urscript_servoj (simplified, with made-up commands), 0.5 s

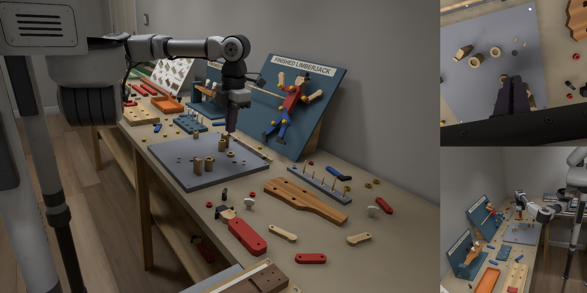R joints -79 96 79 127 79 94 124, 603 97 134, 1 0 -100, 12 -99 0, 3. Torso joints 635. Base. Camera 222 -591 440, 41 81 -43, 90 -43 5
servoj([-1.3855, 1.6827, 1.3859, 2.2229, 1.3753, 1.6433, 2.1628])
rq_move(247)
set_torso([0.635])
set_base([0.000, 0.000, 0.0000])

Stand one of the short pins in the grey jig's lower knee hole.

servoj([-1.7258, 1.5835, 1.4856, 2.4614, 1.4955, 1.6154, 2.2803])
rq_move(255)
set_torso([0.634])
